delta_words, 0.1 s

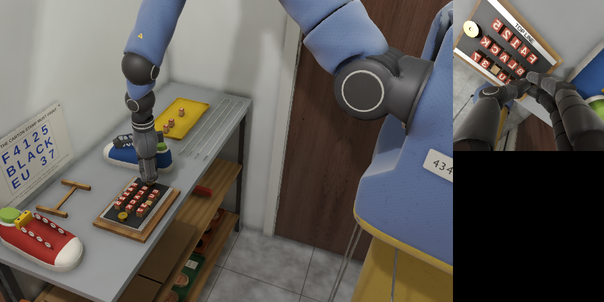R -211 777 894, 0 100 1, -29 -1 96, 0, tips 0 -8 176, 15 5 178, -15 5 178. Base. Camera 1670, 1 60 80, 100 -2 0

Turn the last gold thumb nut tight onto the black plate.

R right 3 away 2 ccw 25t500502500i500499500m500499500 B500500500
